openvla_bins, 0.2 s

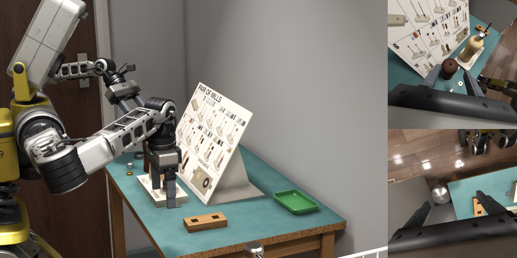R -74 156 1485, 2 95 31, -34 -28 90, 110. L -182 -49 2037, 58 77 -25, -65 26 -72, 56. Base. Camera 773, -2 -95 -31

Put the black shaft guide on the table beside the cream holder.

128 128 128 128 128 128 255 131 100 104 127 113 123 129 128 128 128
